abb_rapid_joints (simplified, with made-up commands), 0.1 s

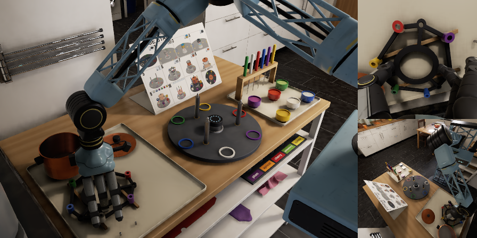R joints 7 67 50 98 -66 49 -79, 662 319 27, -2 2 -100, -89 46 2, 106, tips 0 -69 176, 30 118 162, 0 61 179, -30 117 164. Torso joints 644. Camera 71 637 727, 55 -61 -57, -74 -67 0
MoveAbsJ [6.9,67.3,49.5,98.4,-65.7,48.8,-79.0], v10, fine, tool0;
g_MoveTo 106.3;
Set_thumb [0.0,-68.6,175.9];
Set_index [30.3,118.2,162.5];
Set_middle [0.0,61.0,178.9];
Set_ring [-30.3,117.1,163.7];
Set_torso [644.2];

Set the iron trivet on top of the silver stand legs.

MoveAbsJ [7.0,67.6,49.7,98.0,-65.0,49.2,-79.3], v20, fine, tool0;
g_MoveTo 91.3;
Set_thumb [0.0,-33.2,173.9];
Set_index [30.3,110.1,168.5];
Set_middle [0.0,15.0,170.9];
Set_ring [-30.3,109.8,168.9];
